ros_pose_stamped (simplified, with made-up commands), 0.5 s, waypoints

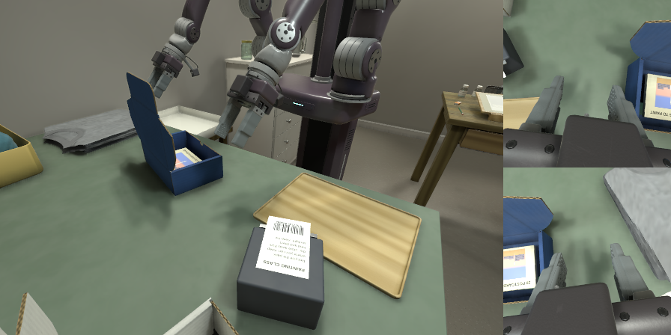R 511 -245 189, 64 -1 -77, 3 -100 3, 56. L 503 190 179, 62 3 -79, -1 -100 -4, 56. Base. Camera 760 574 379, -55 -66 -52, -78 63 2
right_pose: {position: {x: 0.5107, y: -0.2446, z: 0.1888}, orientation: {x: 0.939, y: 0.018, z: 0.342, w: 0.011}}
right_gripper: {position: 0.0562}
left_pose: {position: {x: 0.5030, y: 0.1904, z: 0.1793}, orientation: {x: -0.945, y: 0.009, z: -0.326, w: 0.016}}
left_gripper: {position: 0.0562}
base: {forward: 0.0000, left: 0.0000, turn_left: 0.000}

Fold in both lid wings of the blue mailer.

right_pose: {position: {x: 0.5289, y: -0.2102, z: 0.1926}, orientation: {x: 0.892, y: 0.291, z: 0.329, w: -0.105}}
left_pose: {position: {x: 0.5303, y: 0.1529, z: 0.1894}, orientation: {x: -0.898, y: 0.272, z: -0.331, w: -0.095}}
